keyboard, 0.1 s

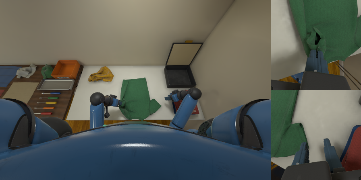R 271 690 283, -36 90 26, 83 18 53, 33. L -119 659 222, 38 90 20, 90 -31 -32, 2. Base. Head 0 63. Camera 796, 0 89 46, 100 0 0

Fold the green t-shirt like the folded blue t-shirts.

L> d8 i1 e1 j2 x2
